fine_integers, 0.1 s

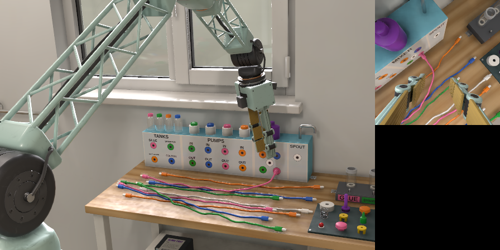R 1019 -212 165, 13 -13 -98, -73 -68 -1, 60. Camera -576 -621 761, 88 38 -29, 38 -92 -6
101875,-21228,16451,28128,-12185,2614,6029

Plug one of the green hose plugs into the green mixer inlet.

100877,-21111,16251,27043,-14171,2391,6029
